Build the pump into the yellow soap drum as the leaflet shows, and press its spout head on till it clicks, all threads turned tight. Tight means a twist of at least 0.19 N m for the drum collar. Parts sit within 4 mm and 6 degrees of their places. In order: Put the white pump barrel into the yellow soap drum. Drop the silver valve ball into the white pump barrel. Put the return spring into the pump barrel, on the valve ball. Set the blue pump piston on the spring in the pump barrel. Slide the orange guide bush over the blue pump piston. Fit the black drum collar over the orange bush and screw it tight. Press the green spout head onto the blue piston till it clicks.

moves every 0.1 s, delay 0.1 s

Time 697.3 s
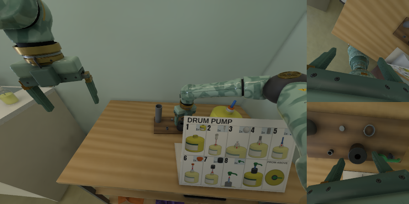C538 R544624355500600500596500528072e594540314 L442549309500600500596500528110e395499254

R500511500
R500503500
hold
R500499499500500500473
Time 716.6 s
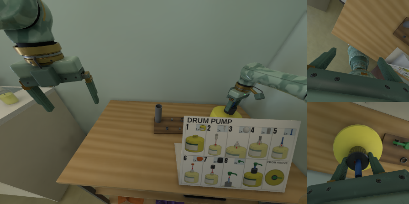C538 R614601362499600500402499479051e621540291 L442549309500600500596500528110e395499254

R500499500501553498500
R500499500501543498500
R500499500501531498500
R499499500500517499500e499495502
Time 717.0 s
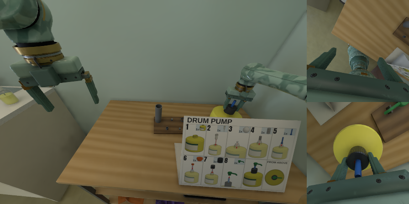C538 R614601362499600501412499547051e621540291 L442549309500600500596500528110e395499254

hold
hold
hold
R499499500500501499513
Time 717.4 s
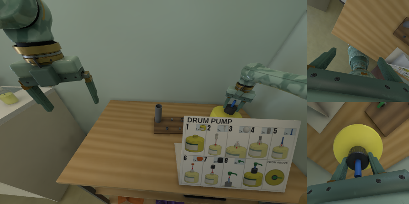C538 R614601362499600501416499555051e621538291 L442549309500600500596500528110e395499254

hold
hold
hold
R501492499
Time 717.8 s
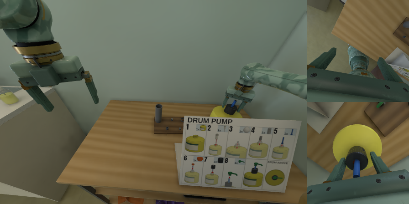C538 R614601363500600501417499556064e621538291 L442549309500600500596500528110e395499254

R501477499
R497471498500501500500
R491476497500504499500
R479487495500509499500
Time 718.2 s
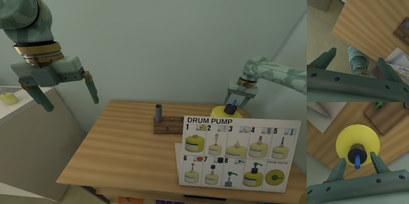C538 R613592362500600501418499557064e621536290 L442549309500600500596500528110e395499254

R466499493500514500500
R458510491500517500500
R456516490500517500500
R455520489500518500488
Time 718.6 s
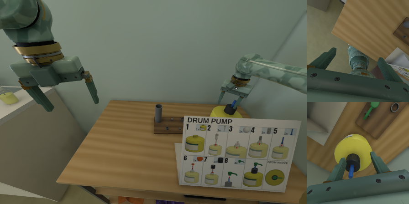C538 R597593359501600501432500573064e621536291 L442549309500600500596500528110e395499254

R456522489500518501500
R457524490500518501500
R459526490500518500500e487499515
R460527491501518500500e485498516
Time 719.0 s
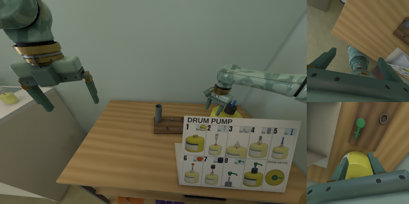C538 R578603355501600500454500589052e616536297 L442549309500600500596500528110e395499254

R463528492501518501500
R470528493501516501500
R481525495500512500500
R490517497500507501500
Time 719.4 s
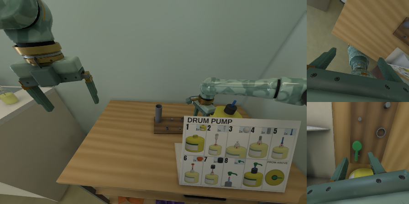C538 R564615352501600500477500597052e610537303 L442549309500600500596500528110e395499254

R496507499
R500501499
hold
hold
